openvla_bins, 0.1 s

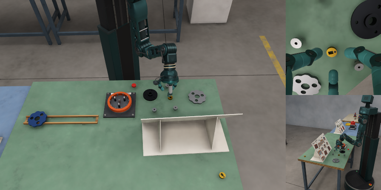R 141 -26 1284, 2 64 77, -9 -77 64, 45, tips 0 -30 153, 27 15 153, -27 15 153. Base. Camera 1859, -4 -64 -77

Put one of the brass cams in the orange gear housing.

130 131 132 128 127 126 78 128 128 128 128 128 128 128 128 128 128 128 128
